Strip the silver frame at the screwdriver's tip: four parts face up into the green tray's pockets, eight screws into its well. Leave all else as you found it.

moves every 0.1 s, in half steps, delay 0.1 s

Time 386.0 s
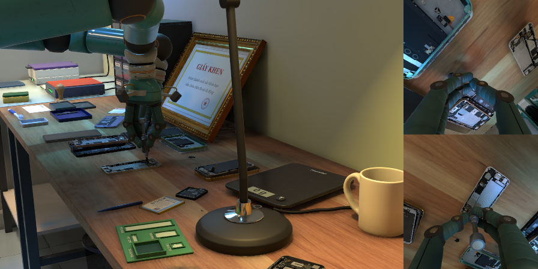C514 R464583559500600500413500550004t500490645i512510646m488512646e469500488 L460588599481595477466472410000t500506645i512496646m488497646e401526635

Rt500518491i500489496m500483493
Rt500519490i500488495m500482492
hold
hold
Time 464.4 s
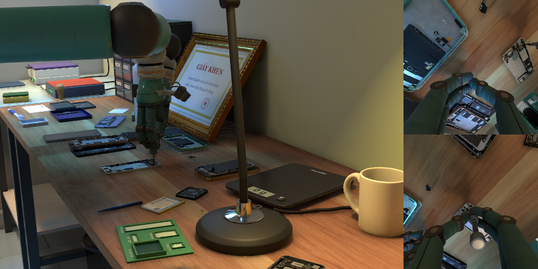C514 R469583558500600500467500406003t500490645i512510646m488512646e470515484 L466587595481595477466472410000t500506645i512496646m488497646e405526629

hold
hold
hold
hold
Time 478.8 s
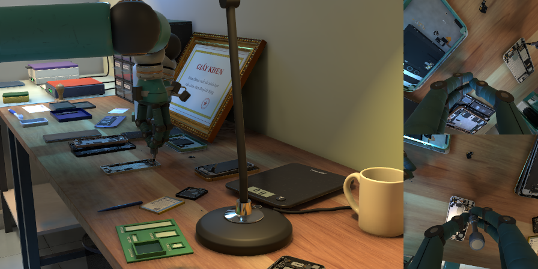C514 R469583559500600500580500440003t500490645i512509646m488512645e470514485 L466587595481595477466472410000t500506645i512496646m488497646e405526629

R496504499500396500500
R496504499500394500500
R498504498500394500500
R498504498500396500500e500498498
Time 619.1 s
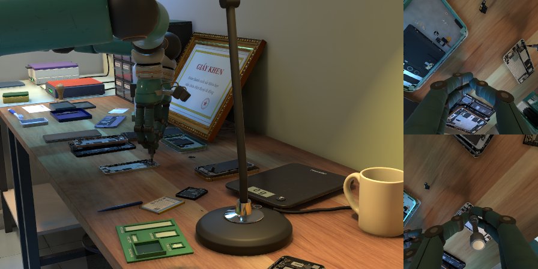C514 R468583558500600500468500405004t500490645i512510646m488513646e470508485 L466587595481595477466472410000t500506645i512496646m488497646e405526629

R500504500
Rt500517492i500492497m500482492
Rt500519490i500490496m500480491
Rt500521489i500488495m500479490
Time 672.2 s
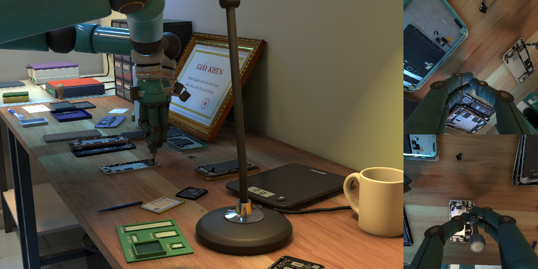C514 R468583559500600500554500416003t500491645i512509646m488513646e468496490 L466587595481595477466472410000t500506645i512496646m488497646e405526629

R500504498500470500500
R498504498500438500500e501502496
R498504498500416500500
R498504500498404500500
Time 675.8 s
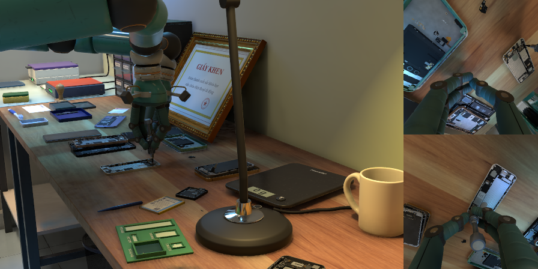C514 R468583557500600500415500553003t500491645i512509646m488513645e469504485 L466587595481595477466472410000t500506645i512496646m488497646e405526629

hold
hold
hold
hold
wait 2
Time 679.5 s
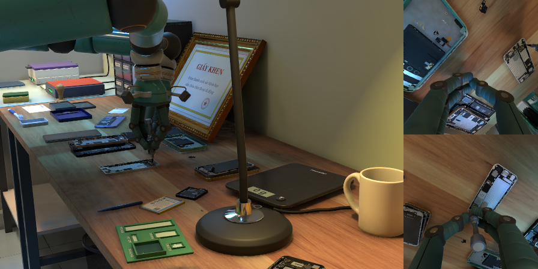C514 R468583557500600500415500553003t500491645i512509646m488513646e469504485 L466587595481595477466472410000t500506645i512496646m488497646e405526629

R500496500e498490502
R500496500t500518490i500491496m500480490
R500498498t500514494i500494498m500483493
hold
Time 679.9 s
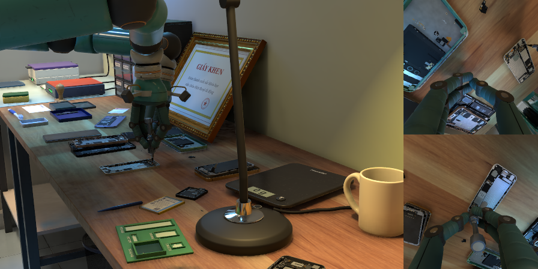C514 R468582556500600500415500553004t500490645i512509646m488513646e469502485 L466587595481595477467472410000t500506645i512496646m488497646e405526628

R498500498
Rt500515493
R500502500
R500504500
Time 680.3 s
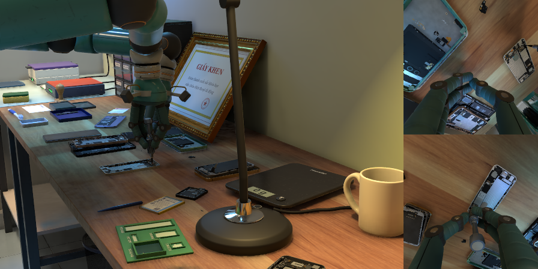C514 R468582556500600500415500553004t500490645i512510646m488513646e469502485 L466587595481595477466472410000t500506645i512496646m488497646e405526628

R500506500
hold
R500504500t500516492i500493497m500482492
R500506500t500518491i500491496m500481491
Rt500520489i500489495m500479490
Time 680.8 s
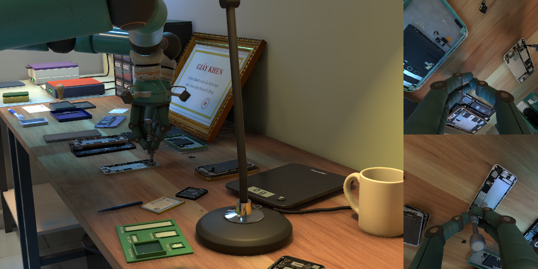C514 R468583556500600500415500553004t500490645i512510646m488513646e469503485 L466587595481595477466472410000t500506645i512496646m488497646e405526628

Rt500521488m500478489
hold
Rt500520489
hold
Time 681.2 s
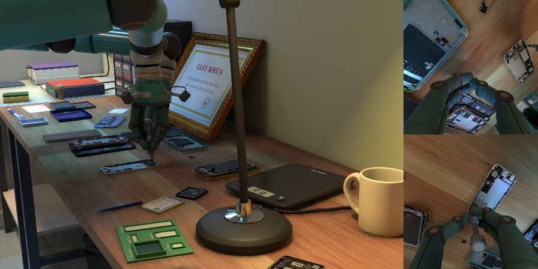C514 R468583556500600500415500553003t500491645i512509646m488513645e469503485 L466587595481595477467472410000t500506645i512496646m488497646e405526628

hold
hold
hold
hold
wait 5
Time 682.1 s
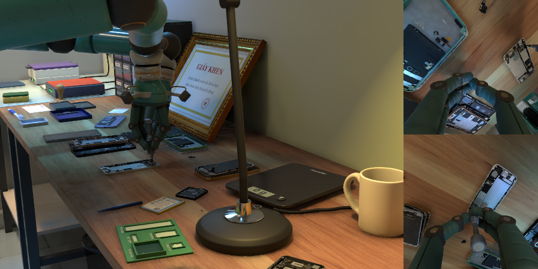C514 R468583556500600500415500553003t500491645i512509646m488513645e469503485 L466587595481595477466472410000t500506645i512496646m488497646e405526628

R502504500500470500500
R502504500500438500500
R502504500498416500500
R504504501498404500500e500504502
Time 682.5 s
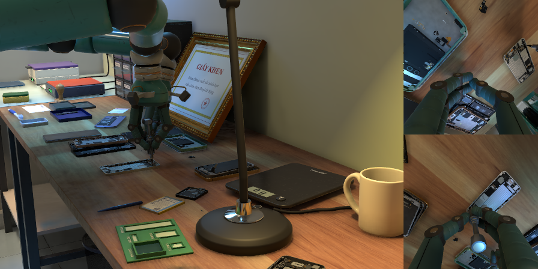C514 R468583556500600500402500518003t500491645i512509646m488513645e469504485 L466587595481595477466472410000t500506645i512496646m488497646e405526628

R503504504500396500500
R503504504500394500500
R502504502498394500500e500504502
R500504502498394500500
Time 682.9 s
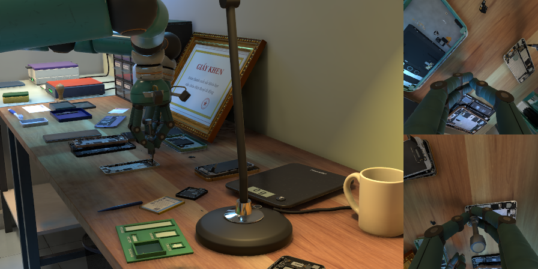C514 R469583557500600500411500454003t500491645i512509646m488513645e470505485 L466587595481595477467472410000t500506645i512496646m488497646e405526628

R501504504500396500500
R500504502500402500500e500504502
R500504500500436500500
hold
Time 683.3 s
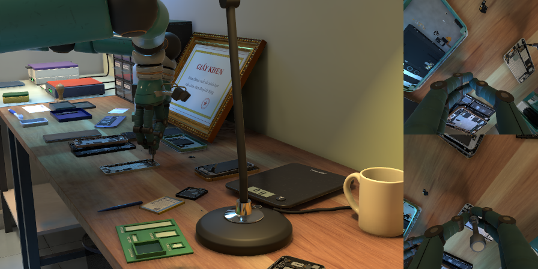C514 R469583557500600500465500406003t500491645i512509646m488513645e470505485 L466587595481595477466472410000t500506645i512496646m488497646e405526628

hold
hold
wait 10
R500502500
R500500500
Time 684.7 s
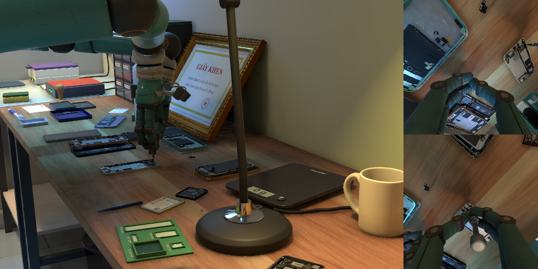C514 R469583557500600500467500406003t500491645i512509646m488513645e470505485 L466587595481595477466472410000t500506645i512496646m488497646e405526628

R500498500
R498496500t500518491i500491497m500480491
R498492500t500514494i500494498m500483493
R500488500
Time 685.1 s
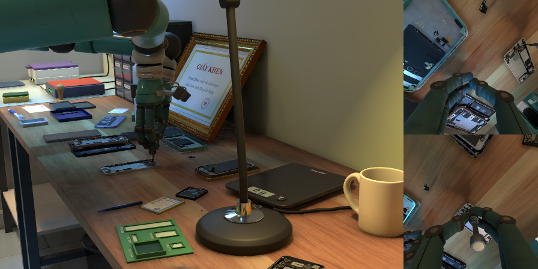C514 R468582557500600500467500406003t500491645i512509646m488513646e470505485 L466587595481595477467472410000t500506645i512496646m488497646e405526628

R500488500500506500500t500514493m500483492
R500492500500542500500
R502496498500580500500
R502498498500598500500e499492496
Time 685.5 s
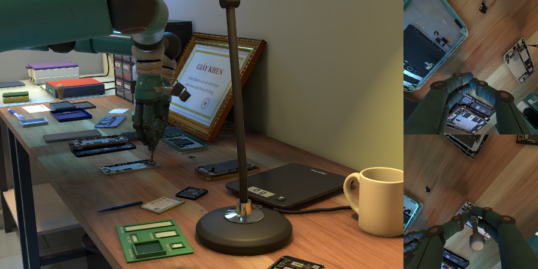C514 R469580557500600500448500414004t500490645i512510646m488513646e469504485 L466587595481595477466472410000t500506645i512496646m488497646e405526628

R499500496500602500500t500517492i500492497m500481492
R498500498500604500500t500519490i500490495m500480490e498490502
R498500498502604500500t500521489i500488495m500478490
R498500498502602500500
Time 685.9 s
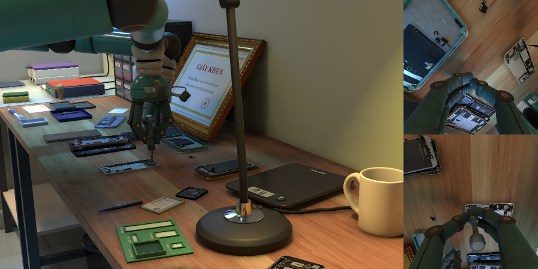C514 R468580557500600500404500473004t500490645i512509646m488513646e469502485 L466587595481595477466472410000t500506645i512496646m488497646e405526628

R497502496500602500500i500489495m500478489e498490502
R498498498500604500500
R498498500500604500500
R498500500500602500500
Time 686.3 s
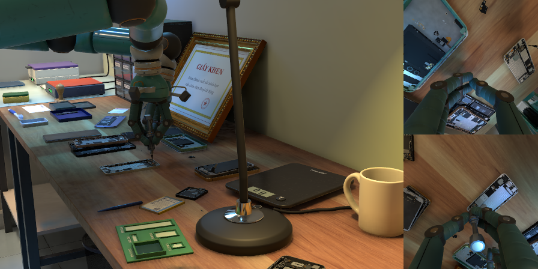C514 R468580556500600500408500538003t500490645i512509646m488512646e469501485 L466587595481595477467472410000t500506645i512496646m488497646e405526628

R496500501500602500500e498490502
R496500501502602500500
R498500502502604500500
R498500502502604502500e498492502
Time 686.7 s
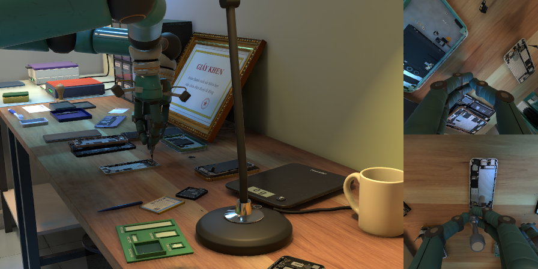C514 R467580557500600500468500595003t500490645i512509646m488512646e469500485 L466587595481595477466472410000t500506645i512496646m488497646e405526629

R498500502500596502500
R498500502500560500500
R500500500500522500500
Rt500519490i500491496m500480490
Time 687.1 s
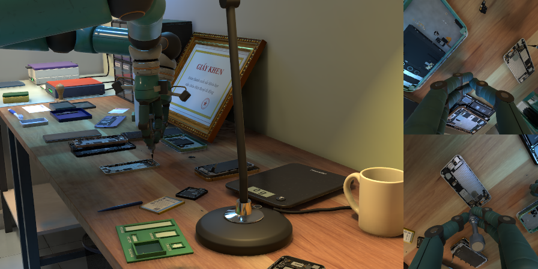C514 R467581557500600500522500597003t500490645i512509646m488512646e469499486 L466587595481595477467472410000t500506645i512496646m488497646e405526628

R500500500500500500500t500514493i500495498m500483493
hold
Ri500494498
Rm500483492
hold
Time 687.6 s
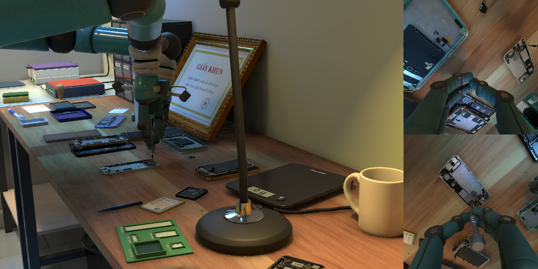C514 R467581557500600500523500597004t500490645i512510646m488513646e469499486 L466587595481595477467472410000t500506645i512496646m488497646e405526628

hold
hold
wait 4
R500498500500544500500
R500498502500588500500e497488509
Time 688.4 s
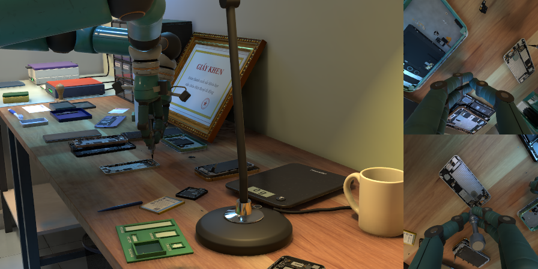C514 R467580557500600500534500594004t500490645i512510646m488513646e469499486 L466587595481595477467472410000t500506645i512496646m488497646e405526628

R499500504500604500500t500516492i500493497m500482492
R499500504502606500500t500518491i500491496m500481491
R501500504502606500500t500520489i500489495m500479490e499490504
R502500502500606500500t500521489
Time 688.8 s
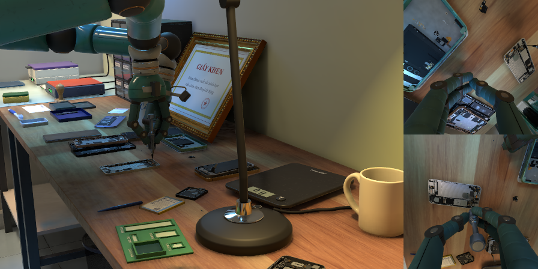C514 R467580558500600500590500543004t500490645i512509646m488513646e468496487 L466587595481595477466472410000t500506645i512496646m488497646e405526629

R502500502500606500500i500489495m500478489
R502500502502606500500e497490505
R504498501502606500500
R504498501502606500500
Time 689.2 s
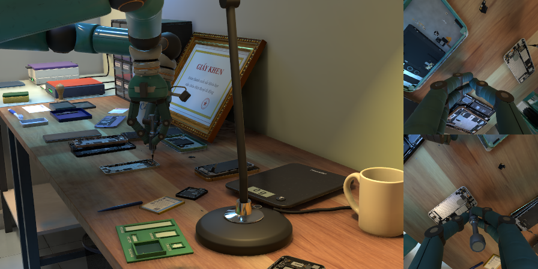C514 R467580558500600500594500467003t500491645i512509646m488513646e467494488 L466587595481595477466472410000t500506645i512496646m488497646e405526628

R502502500500606500500e495486507
R502500500500598500500
R502504502500562500500
R502508500500524500500
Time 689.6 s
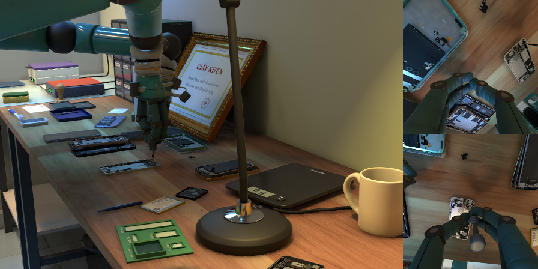C514 R468581558500600500557500418003t500491645i512509646m488513646e467493489 L466588595481595477466472410000t500506645i512496646m488497646e405526629

R500512498t500518490i500491496m500480490
R500510500t500514493i500494498m500483492
R498508500
R500504500
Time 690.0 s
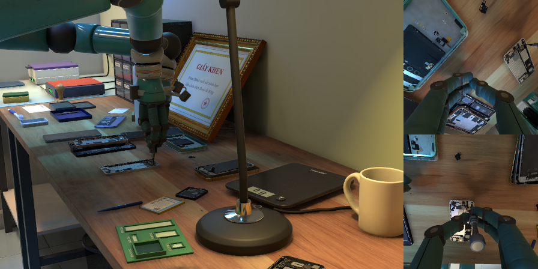C514 R468583558500600500553499415004t500490645i512509646m488513646e467494490 L466587595481595477467472410000t500506645i512496646m488497646e405526629

R500504500
hold
R500504500t500516492i500493497
Rt500518491i500491496m500481491
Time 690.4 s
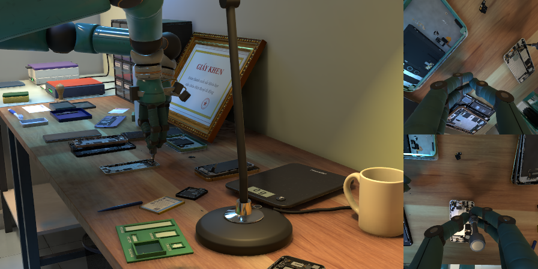C514 R468583558500600500553499415004t500490645i512509646m488513646e467494490 L466587595481595477466472410000t500506645i512496646m488497646e405526629

Rt500520489i500489495m500479490
Rt500521489
hold
hold
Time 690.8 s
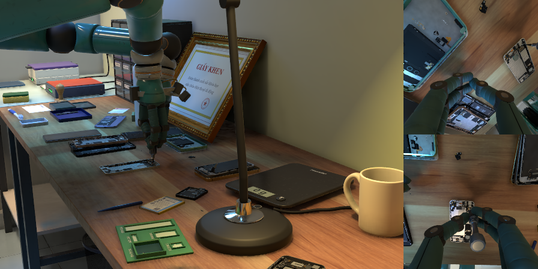C514 R468583558500600500553499415003t500491645i512509646m488513645e467494490 L466587595481595477467472410000t500506645i512496646m488497646e405526629

hold
hold
hold
hold
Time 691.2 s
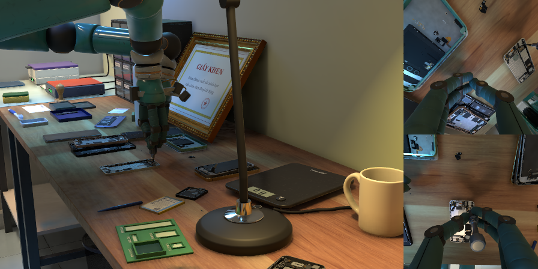C514 R468583558500600500553499415003t500491645i512509646m488513645e467494490 L466587595481595477466472410000t500506645i512496646m488497646e405526629

hold
hold
hold
R500500500
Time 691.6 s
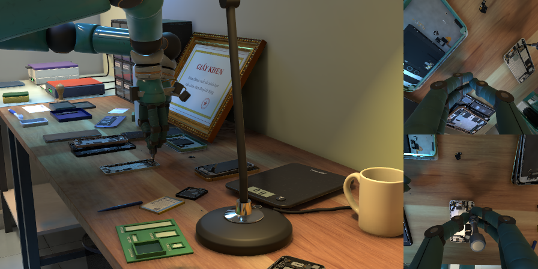C514 R468583558500600500553499415003t500491645i512509646m488513645e467494490 L466587595481595477466472410000t500506645i512496646m488497646e405526629

R500498500
R500496500
Rt500515492i500493497m500482492
R500500500t500514494i500494498m500483493
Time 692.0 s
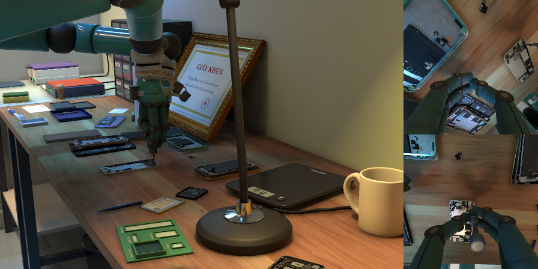C514 R468583558500600500553499416003t500490645i512509646m488513646e467494490 L466587595481595477467472410000t500506645i512496646m488497646e405526629

R500504500t500514493
hold
R500504500
hold
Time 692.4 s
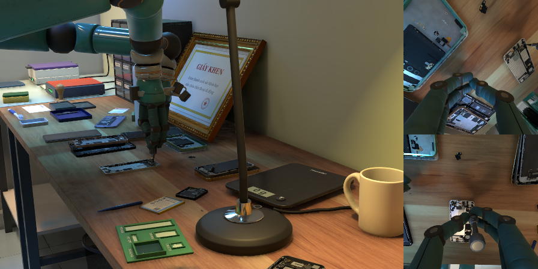C514 R468583558500600500554499416004t500490645i512509646m488513646e467494490 L466587595481595477466472410000t500506645i512496646m488497646e405526629

Rt500516492i500493497m500482492
Rt500518491i500491496m500481491
Rt500520490i500489495m500479490
Rt500521489
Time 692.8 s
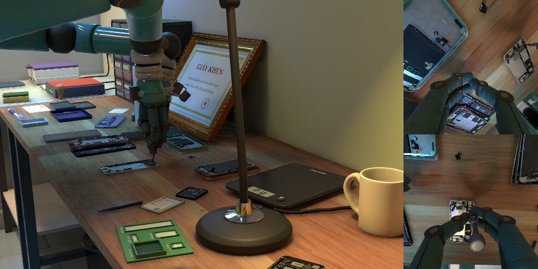C514 R468583558500600500553499416003t500490645i512509646m488512646e467494490 L466587595481595477467472410000t500506645i512496646m488497646e405526629

hold
hold
hold
hold
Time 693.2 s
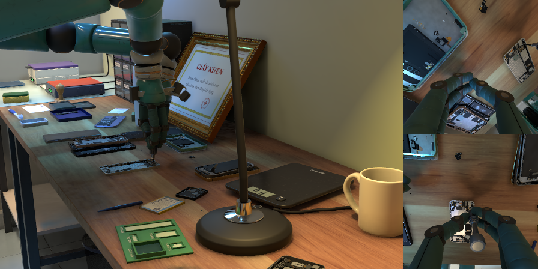C514 R468583558500600500553499416003t500490645i512509646m488513646e467494490 L466587595481595477467472410000t500506645i512496646m488497646e405526629

hold
hold
hold
hold
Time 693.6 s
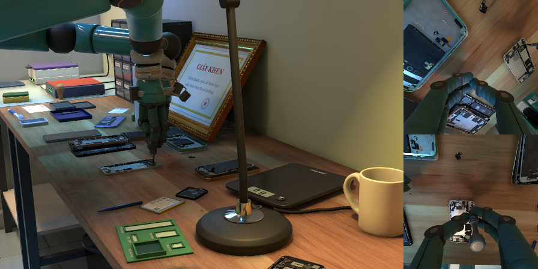C514 R468583558500600500554499416003t500490645i512509646m488513646e467494490 L466587595481595477466472410000t500506645i512496646m488497646e405526629

hold
R500500498
R500498498
Rt500518490i500491496m500480490
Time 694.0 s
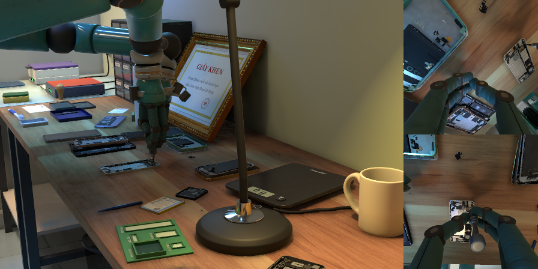C514 R468583558500600499554499416003t500490645i512509646m488513646e467494490 L466587595481595477466472410000t500506645i512496646m488497646e405526629

Rt500514493i500494497m500483492
hold
R500502500
R500504500i500494498
R500504500
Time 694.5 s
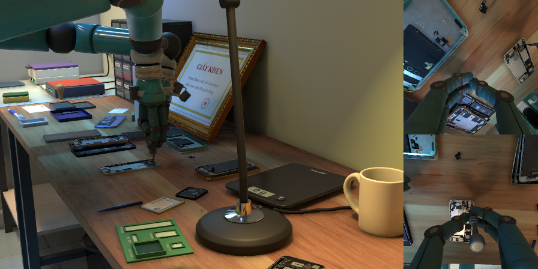C514 R468583558500600500554499416004t500490645i512509646m488513646e467494490 L466587595481595477466472410000t500506645i512496646m488497646e405526629

Rt500516492i500493497
Rt500518491i500491496m500481491
Rt500520490i500489496m500479490
Rt500521489
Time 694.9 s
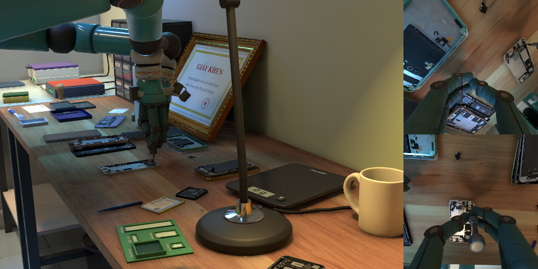C514 R468583558500600500553499416004t500490645i512509646m488512645e467494490 L466587595481595477467472410000t500506645i512496646m488497646e405526629

hold
Ri500489495
hold
hold
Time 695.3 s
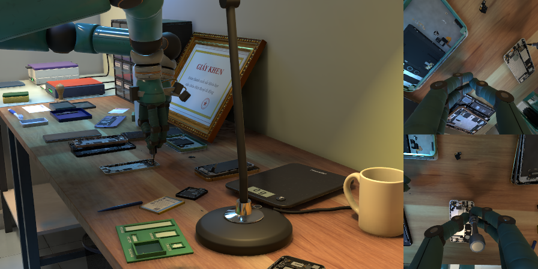C514 R468583558500600500553499416003t500490645i512509646m488512645e467494490 L466587595481595477467472410000t500506645i512496646m488497646e405526629

hold
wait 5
R500500500
R500498500
Rt500518490i500491496m500480490
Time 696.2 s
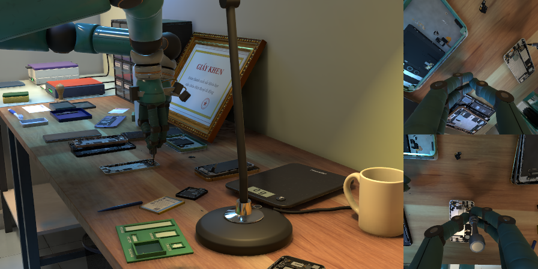C514 R468583558500600499554499416003t500490645i512509646m488512645e467494490 L466587595481595477467472410000t500506645i512496646m488497646e405526629

Rt500514493i500495498m500483493
R498500500
R500502500
R500504500
R500504500
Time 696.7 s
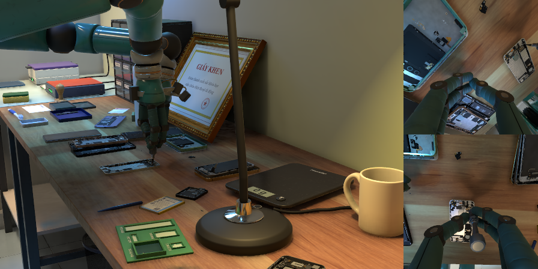C514 R468583558500600500553499416004t500490645i512509646m488513646e467494490 L466587595481595477466472410000t500506645i512496646m488497646e405526629

Rt500516492i500493497m500482492
Rt500518491i500491496m500481491
Rt500520490i500489496m500479490
Rt500521489i500489495m500478489
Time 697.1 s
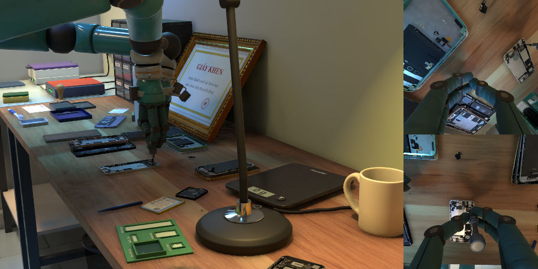C514 R468583558500600500554499416003t500490645i512509646m488512646e467494490 L466587595481595477467472410000t500506645i512496646m488497646e405526629

hold
hold
hold
hold
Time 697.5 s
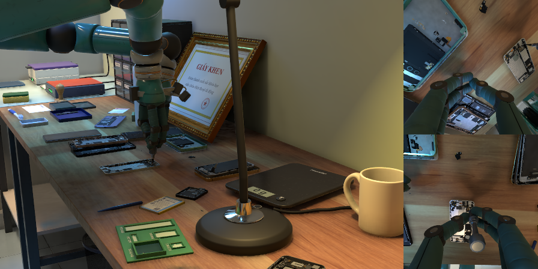C514 R468583558500600500554499416003t500490645i512509646m488512645e467494490 L466587595481595477467472410000t500506645i512496646m488497646e405526629

hold
hold
hold
hold
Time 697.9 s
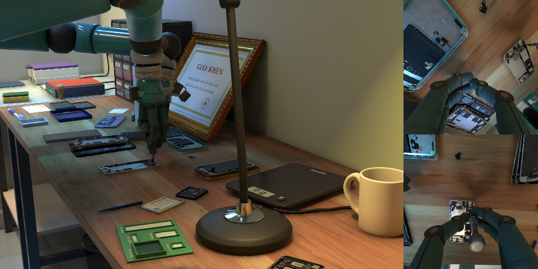C514 R468583558500600500554499416003t500490645i512509646m488512645e467494490 L466587595481595477466472410000t500506645i512496646m488497646e405526629

hold
R500504500500496500500
R500504500500470500500
R498504500500442500500e502506498
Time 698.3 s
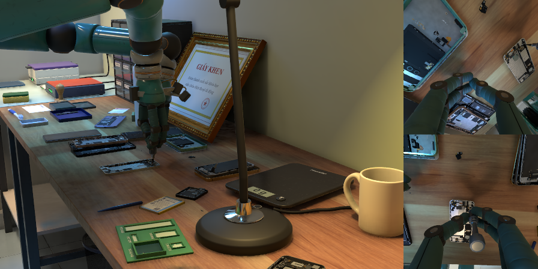C514 R468583558501600500561500421003t500490645i512509646m488512645e467494490 L466587595481595477466472410000t500506645i512496646m488497646e405526629

R498504498500418500500
R498504498498404500500e502506498
R498504498498398500500
R498504498498396500500
